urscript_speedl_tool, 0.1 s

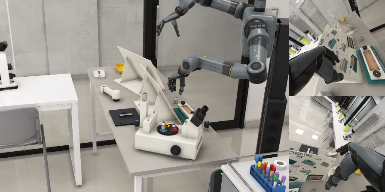R 153 566 2288, 0 100 0, -98 0 19, 96, tips 17 -13 122, 29 106 123, 6 107 125, -18 107 121. L 200 836 2052, 1 100 1, 64 0 -77, 38, tips 17 -20 124, 26 -74 125, 6 -74 124, -13 -40 66. Base. Camera 1059, 1 39 92, 100 -2 0

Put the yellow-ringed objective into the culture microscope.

speedl(in_tool([0.000, 0.000, 0.000, 0.00, 0.00, 0.00]), a=5) # right
rq_move(0) # right
set_thumb([0.000, 0.000, 0.000]) # right
set_index([0.000, 0.000, 0.000]) # right
set_middle([0.000, 0.000, 0.000]) # right
set_ring([0.000, 0.000, 0.000]) # right
speedl(in_tool([0.162, -0.161, 0.050, 0.00, 0.03, -0.05]), a=5) # left
rq_move(156) # left
set_thumb([0.000, 0.000, 0.000]) # left
set_index([0.000, 0.000, 0.000]) # left
set_middle([0.000, 0.000, 0.000]) # left
set_ring([0.000, 0.000, 0.000]) # left
set_base([0.000, 0.000, 0.00])
